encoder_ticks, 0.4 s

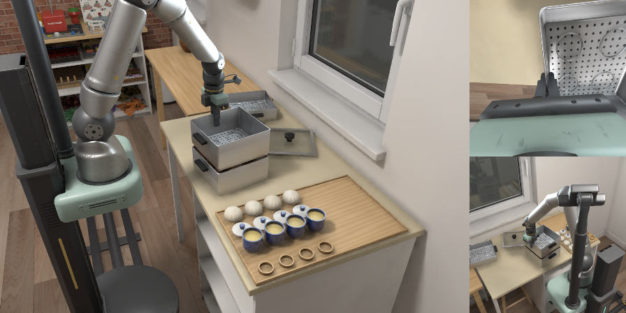R joints 6 22 26 122 -15 39 21, 441 119 164, 1 0 -100, 16 -99 0, 3. Torso joints 494. Base. Camera 52 -1066 837, 30 78 -55, 93 -37 -1
2118,2297,2345,3438,1874,2486,2289,3,494,0,0,2048

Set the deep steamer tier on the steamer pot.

2101,2304,2334,3439,1854,2482,2310,1,494,0,0,2048
